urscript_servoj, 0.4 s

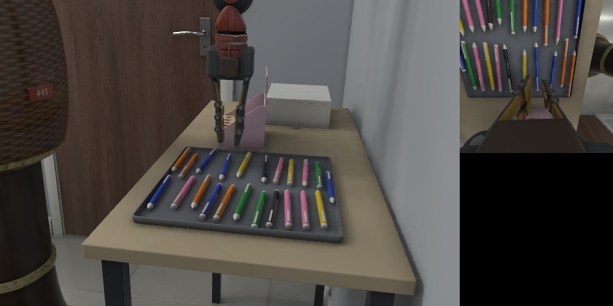R joints -17 33 45 81 -1 21 91, 553 158 73, 0 -1 -100, -96 -28 0, 21. Torso joints 419. Base. Camera 893 -656 347, -36 87 -34, 92 39 2
servoj([-0.2948, 0.5800, 0.7787, 1.4085, -0.0117, 0.3703, 1.5921])
rq_move(214)
set_torso([0.419])
set_base([0.000, 0.000, 0.0000])

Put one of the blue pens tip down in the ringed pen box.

servoj([-0.2987, 0.5850, 0.7804, 1.4060, -0.0125, 0.3663, 1.5964])
set_base([0.000, 0.000, 0.0001])
